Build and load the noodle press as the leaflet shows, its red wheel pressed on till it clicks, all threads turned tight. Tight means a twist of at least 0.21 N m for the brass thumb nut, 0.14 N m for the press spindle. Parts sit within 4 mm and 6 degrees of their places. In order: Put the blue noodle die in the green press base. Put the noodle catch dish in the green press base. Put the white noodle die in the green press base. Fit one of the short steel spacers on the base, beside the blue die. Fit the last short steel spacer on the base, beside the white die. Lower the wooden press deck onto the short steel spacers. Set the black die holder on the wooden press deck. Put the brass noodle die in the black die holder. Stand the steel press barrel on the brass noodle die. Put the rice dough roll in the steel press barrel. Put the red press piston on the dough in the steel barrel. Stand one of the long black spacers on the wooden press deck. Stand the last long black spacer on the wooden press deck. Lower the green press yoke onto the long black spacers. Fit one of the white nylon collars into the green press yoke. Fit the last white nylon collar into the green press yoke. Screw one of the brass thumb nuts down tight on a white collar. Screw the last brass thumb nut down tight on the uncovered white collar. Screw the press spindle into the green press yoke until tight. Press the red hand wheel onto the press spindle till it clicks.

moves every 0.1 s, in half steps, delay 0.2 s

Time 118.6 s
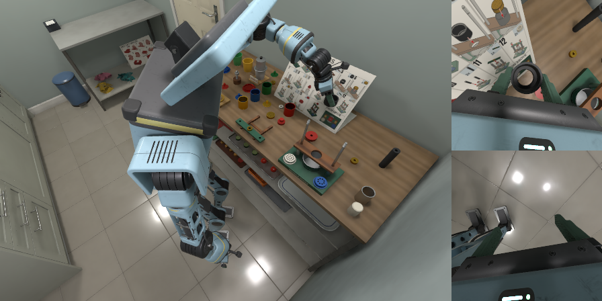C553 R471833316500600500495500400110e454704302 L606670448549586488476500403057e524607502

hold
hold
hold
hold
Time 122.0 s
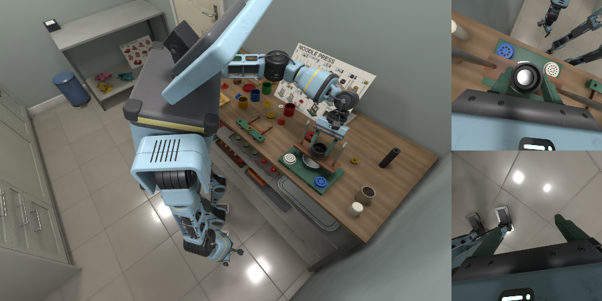C553 R473833317500600500498500400110e457704303 L578681382469587463425501566057e539628455

L501514502
L500514500
L500512500
L500508500
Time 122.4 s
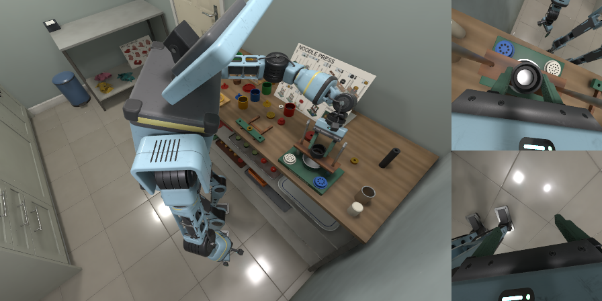C553 R473833317500600500498500400110e457704303 L578685383468587462425501566057e539630456

hold
hold
L500502500500500500513
hold
hold
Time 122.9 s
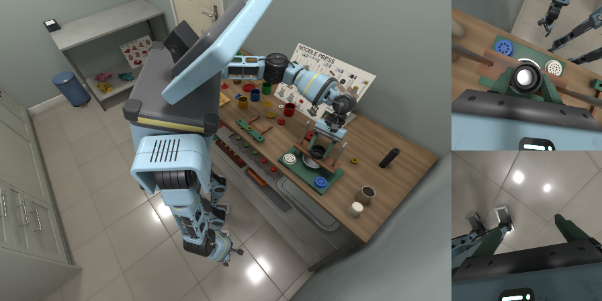C553 R473833317500600500498500400110e457704303 L578686383468587462425501566057e539631456

hold
L502486503500498500500
L508462509502494499500
L527460528503480498500
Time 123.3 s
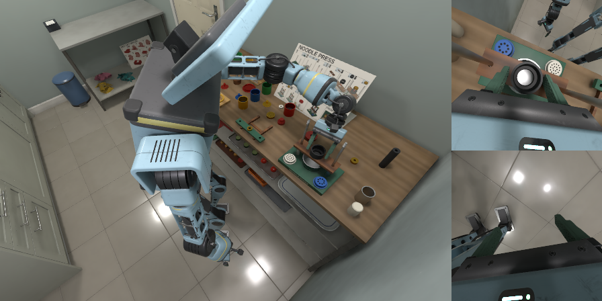C553 R473833317500600500498500400110e457704303 L578686383468587462425501566070e539631456

L553484556508460497500
L569508579512444496500e495484549
L572516586512438496500e495484552
L554516592513432498500
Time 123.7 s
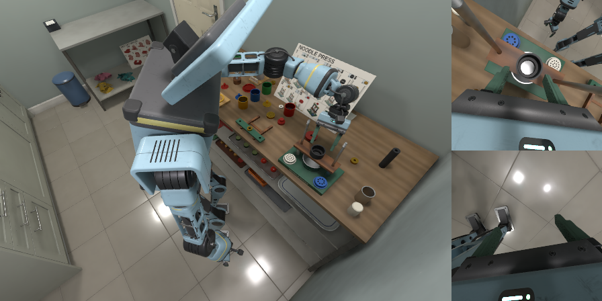C553 R473833317500600500498500400110e457704303 L584680390476589460415500552070e539627461

L523520601517424503500
L491512603517422503500
L463514601516424506500
L444514592514428510500
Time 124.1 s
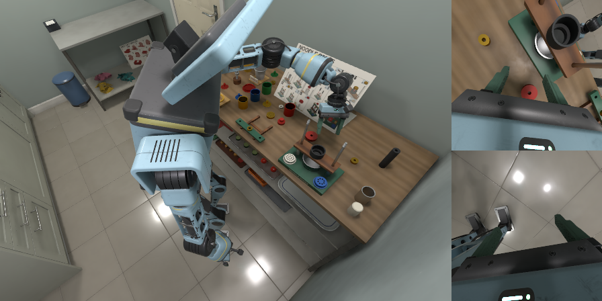C553 R473833317500600500498500400110e457704303 L596684410497593463400498503070e536623477

L434512584512432511500
L426510580512436511500
L420508577511438512500e449470567
L416508575511438512500e449472560
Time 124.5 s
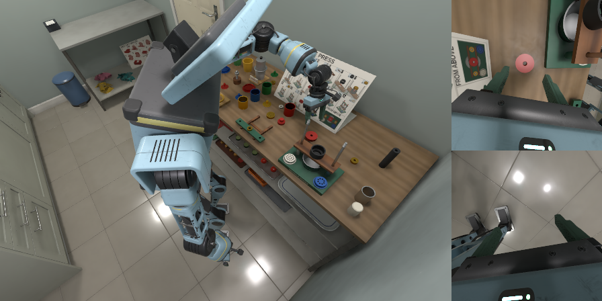C553 R473833317500600500498500400110e457704303 L585687431509596475414495449070e527616498

L416510572511440512500e448482555
L416514572511440512500e445492555
L415516574511438512500e445498550
L416520572509436513500e444510549
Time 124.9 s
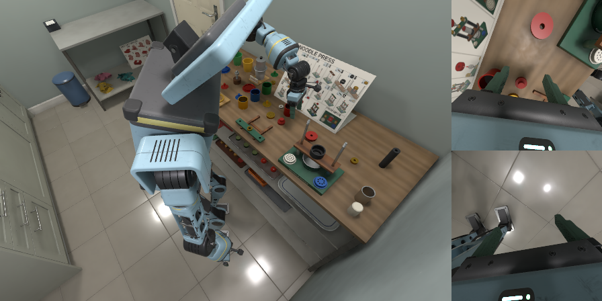C553 R473833317500600500498500400110e457704303 L567689448511599487447495415070e515611512

L422522566509436513500e444526546
L437530553508444512500e456534535
L461534532504458509500
L481530515503474508500
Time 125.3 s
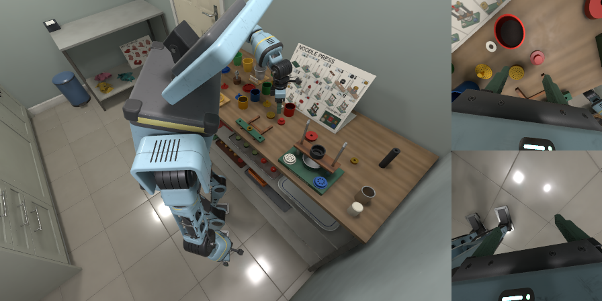C553 R472833317500600500498500400110e457704303 L549693464505600498493498400070e502613523

hold
L500502500501498502500
hold
L500500500
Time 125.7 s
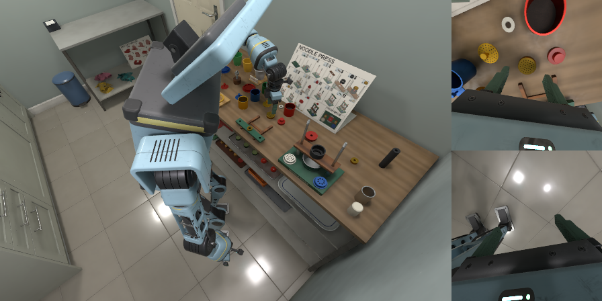C553 R473833317500600500498500400110e457704304 L543699468501600500514500401070e499617526

L500510500500500500497
L500526500
L499538498499500498496
L499540498e504526499
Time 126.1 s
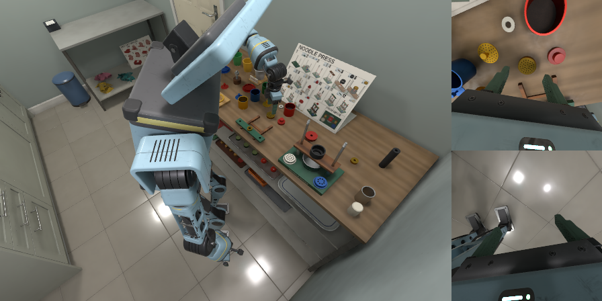C553 R473833317500600500498500400110e457704304 L543700468500600501515501401067e500617526

L500538500498500501500e504528499
L500534500
L500522500
L500510500
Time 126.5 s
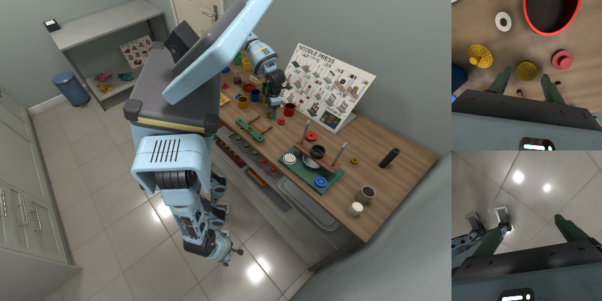C553 R473833317500600500498500400110e457704303 L543708468500600500515500401063e501622525

hold
hold
L500500500500500500497
hold
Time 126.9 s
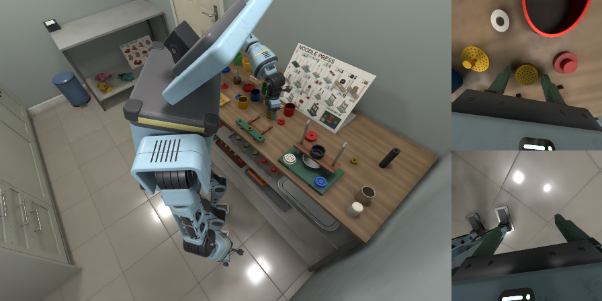C553 R473833317500600500498500400110e457704303 L543711468500600500515500401063e502623525

L500500500500500500497
hold
L500500500500500500497
hold
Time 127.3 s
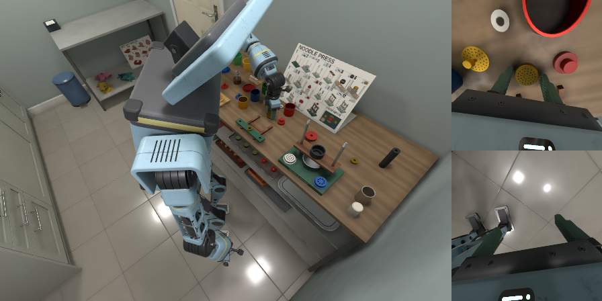C553 R473833317500600500498500400110e457704303 L543711468500600500515500401057e502623525

L500500500500500500497
hold
L500500500500500500497
hold
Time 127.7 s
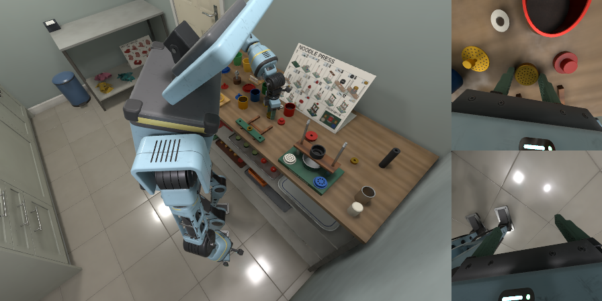C553 R473833317500600500498500400110e457704303 L543711468500600500515500401051e502623525

L500500500500500500497
hold
L500500500500500500497
hold
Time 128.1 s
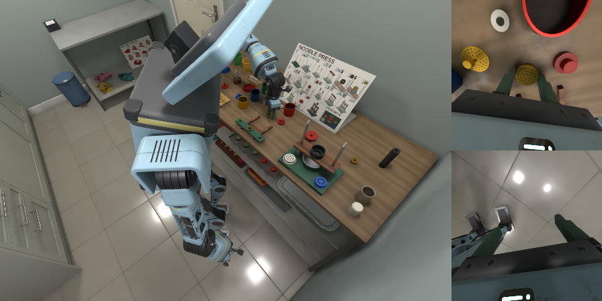C553 R473833317500600500498500400110e457704303 L543711468500600500515500401046e502623525

L500496500500500500497
L500472500500500500497
L500446500
L500440500
L500450500500500500497
L500472500
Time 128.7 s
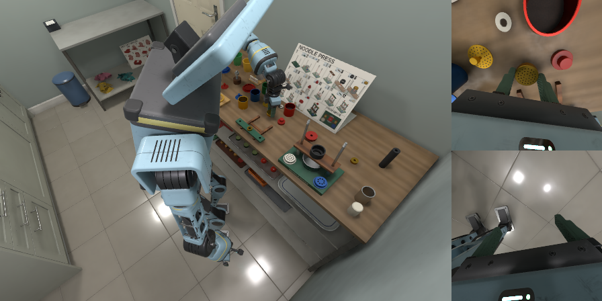C553 R473833317500600500498500400110e457704303 L543705468500600500515500401046e500622526

hold
hold
L524488478500506500500
L549474459500514500500e553480464
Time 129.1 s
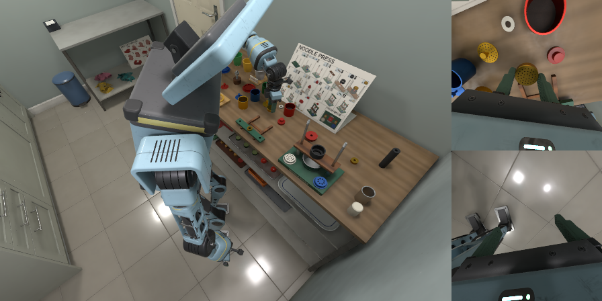C553 R473833317500600500498500400110e457704303 L543699468500600500515500401046e498620527

L567464442500518500500e569472445
L574460432500522500500
L574460427502524499500
L570458425500522500500
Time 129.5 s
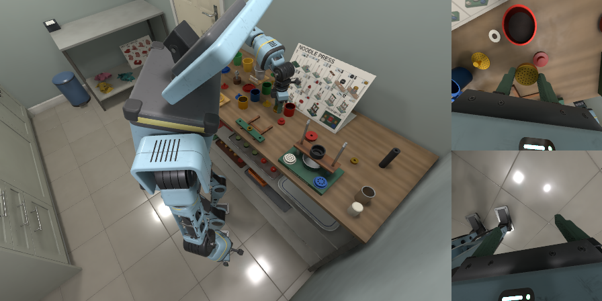C553 R473833317500600500498500400110e457704303 L552694460500600500506500400046e508616520

L566456423500522500500
L562456418499524498500
L555458414499524498500
L548456411500524500500e541480416
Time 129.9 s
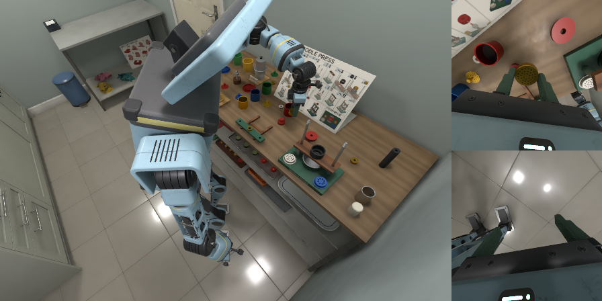C553 R473833317500600500498500400110e457704304 L568685444500600500488500401046e522612503

L539456405500524500500e538480408
L528456403502524499500e531484411
L515458399499522498500e525486412
L504460397499522498500
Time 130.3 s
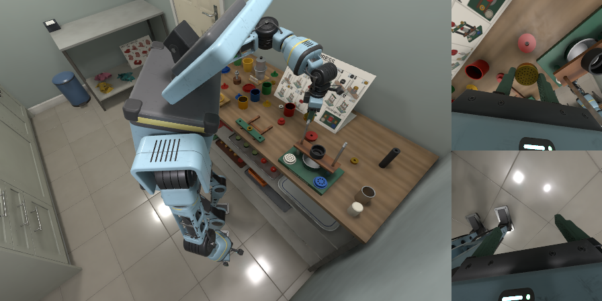C553 R473833317500600500498500400110e457704303 L579675424500600500470500405046e532609484

L498466395499524498500
L496482396500526500500
L496512406500530500500
L495542423500530500500
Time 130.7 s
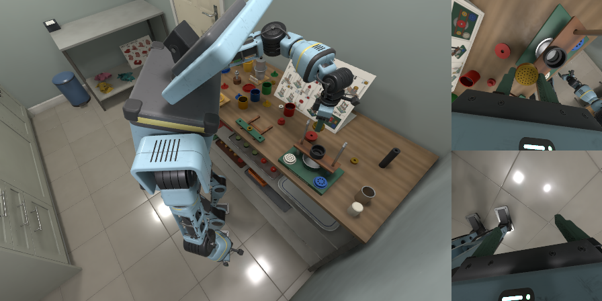C553 R473833317500600500498500400110e457704303 L580667401501600500453500412046e536606464

L498552455500524500500
L500546486499514498500
L500526500499506498500
L499508503
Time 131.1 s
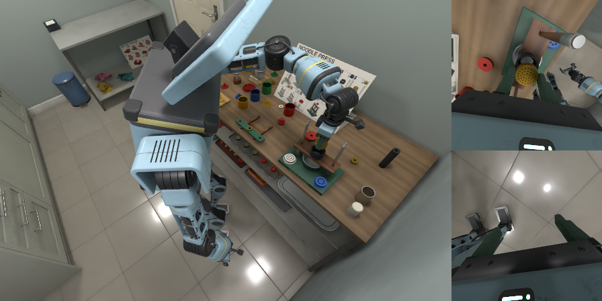C553 R473833317500600500498500400110e457704303 L579673384500600501436501424046e538612449

hold
hold
L498508501
L498516501501500502500
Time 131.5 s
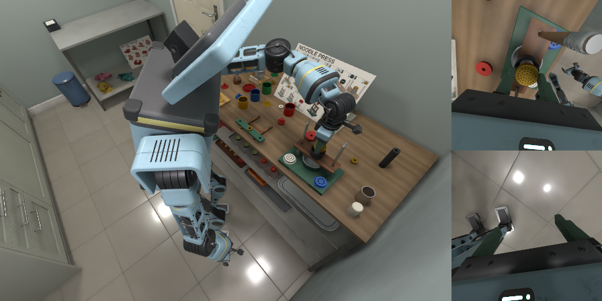C553 R473833317500600500498500400110e457704303 L579677384501600500433501425046e538614449

L498516501
L500512500
L500510500
L500510500
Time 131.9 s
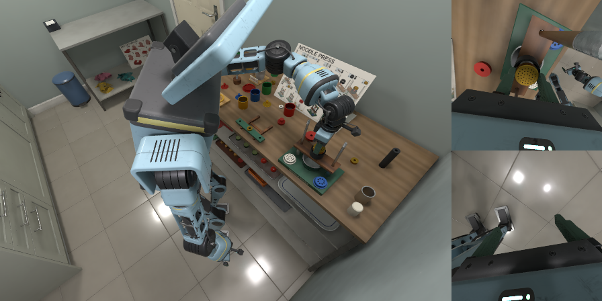C553 R473833317500600500498500400110e457704303 L579680384500600501433501425046e538615449

L500506500
L500502500
hold
hold
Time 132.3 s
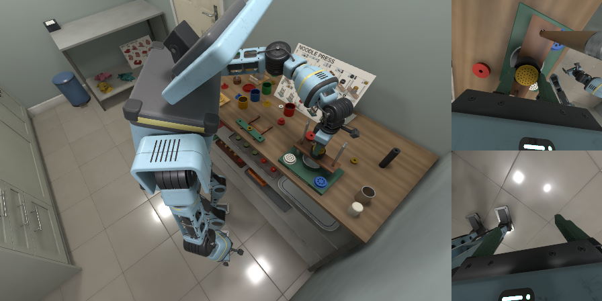C553 R473833317500600500498500400110e457704303 L579682384500600501434501425046e538616448

L500500500500500500518
hold
hold
hold
L503484508500498500500
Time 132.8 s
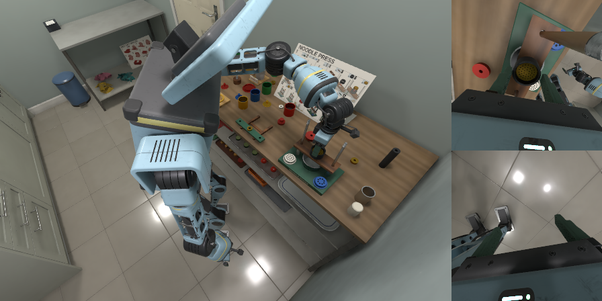C553 R473833317500600500498500400110e457704303 L579682384500600501434501425064e538616448

L510456525500494500500
L517434542500490500500
L523424555500488500500
L528420561500488500500
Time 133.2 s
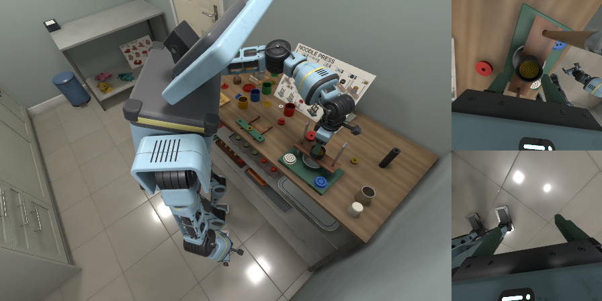C553 R473833317500600500498500400110e457704303 L580678386500600501435501424064e538614450

L529420563500486500500
L528422561500486500500
L525426558501488502500
L523434550501488502500
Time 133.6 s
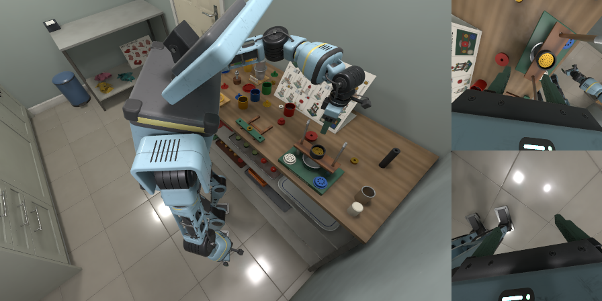C553 R473833317500600500498500400110e457704303 L586660399500600501443501418064e537606459

L515452536500492500500e493474507
L509472520500496500500
L504488509
hold
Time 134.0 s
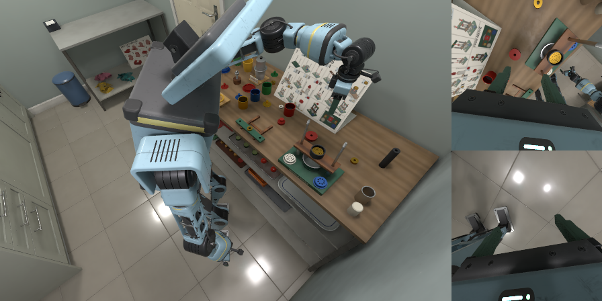C553 R473833317500600500498500400110e457704303 L590646410499600500450500413064e535599463

hold
B500500499
B503497491
B508493476
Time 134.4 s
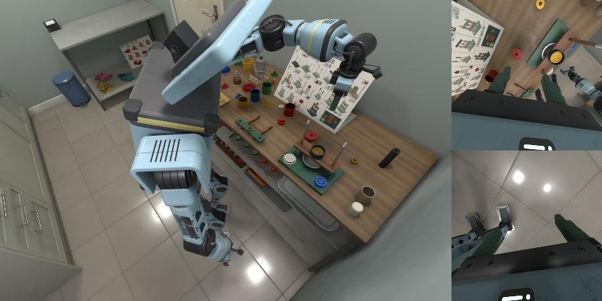C553 R473833317500600500498500400110e457704303 L591645411499600501450500413064e534599463

B514488460
B518484447
B521481438
B521479434
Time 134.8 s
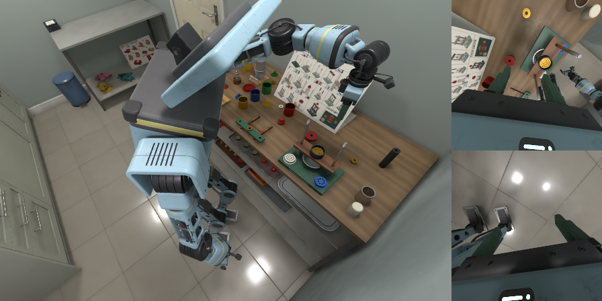C553 R470833311500600500489500401110e454704300 L596644395500600500443500418064e542599454

B520480436
B519482443
B515486454
B510491468
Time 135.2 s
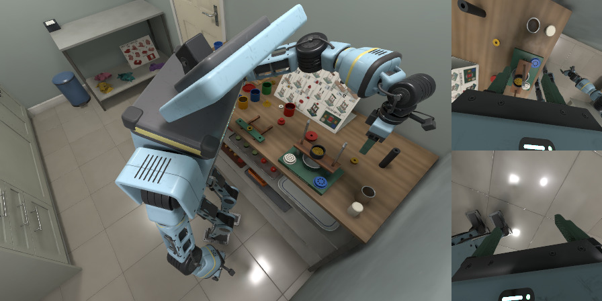C553 R462833298500600500469500405110e444704291 L602645355499600501428500431064e561599424

B505496484
hold
hold
hold
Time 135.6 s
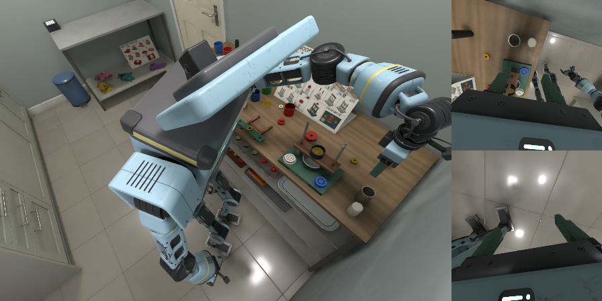C553 R458833293501600500462500408110e438704286 L602645338500600501422500437064e568599407

hold
hold
hold
hold
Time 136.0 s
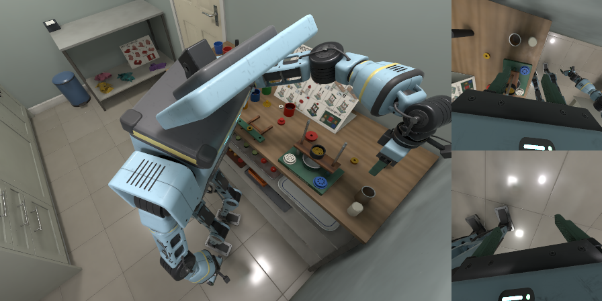C553 R458833294500600500462500408110e438704287 L602645339500600501423500437064e568599407

L511528502491516497500
L523558501479534495500
L534580503471546493500
L536590502465552492500
L536596502464556491500
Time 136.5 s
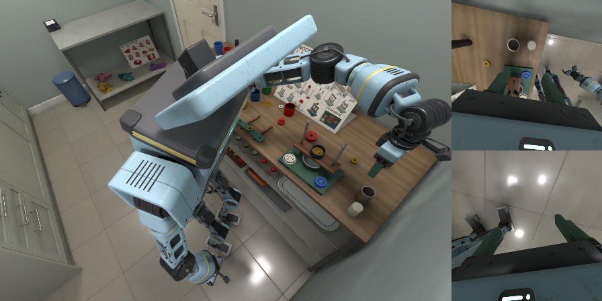C553 R458833294500600500462500408110e438704287 L605651339501600494415498447064e570602412

L536594502464556491500
L533588502467554491500
L529582504467550491500
L521564502474540494500
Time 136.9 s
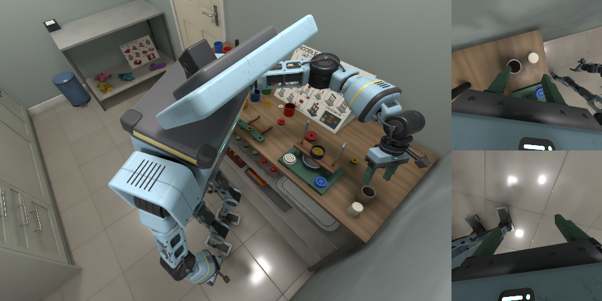C553 R458833294500600500462500408110e438704287 L613671340499595468401495487064e575619424

L517546503482528495500
L507522500491514497500
hold
hold
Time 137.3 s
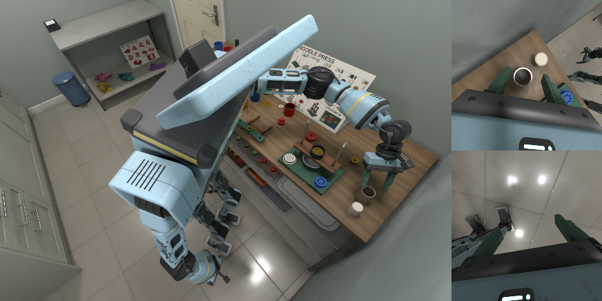C553 R458833294500600500462500408110e438704287 L618686340491587452402500518064e575633427

hold
hold
hold
L500522500502500499500
L500542500
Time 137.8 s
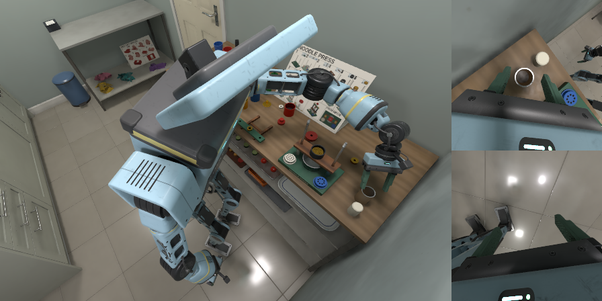C553 R458833294500600500462500408110e438704287 L618686340491587451402501520064e575633427

L500550500
L502544499
L500540500
L500534500
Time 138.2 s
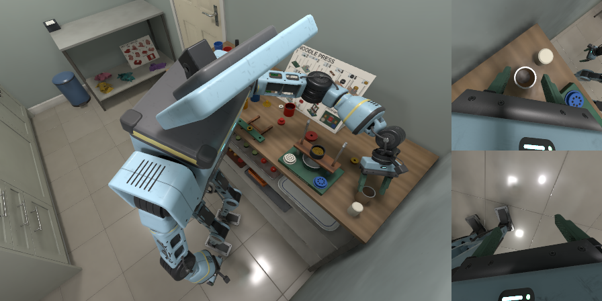C553 R458833294500600500462500408110e438704287 L618694340491587451402501520064e574637426

L500520500
hold
hold
hold
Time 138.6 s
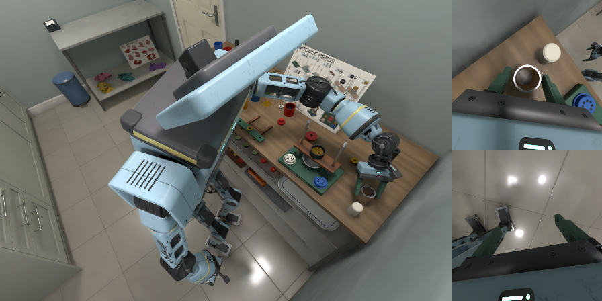C553 R458833294500600500462500408110e438704287 L618701340491587451402501520064e573641425

hold
hold
hold
L501498502
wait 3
L499500498500500500497
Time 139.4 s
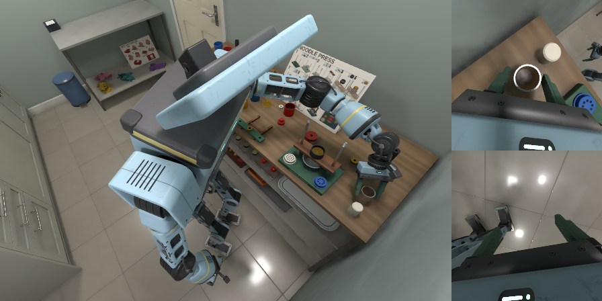C553 R458833294500600500462500408110e438704287 L618701340491587451402501520064e573640425

hold
L500500500500500500497
hold
L500500500500500500497
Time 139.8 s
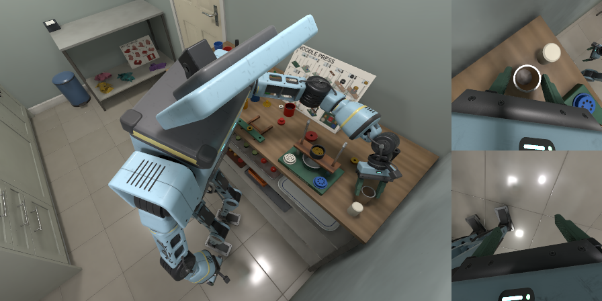C553 R458833294500600500462500408110e438704287 L618701340491587451402501520058e573640425

hold
L500500500500500500497
hold
L500500500500500500497
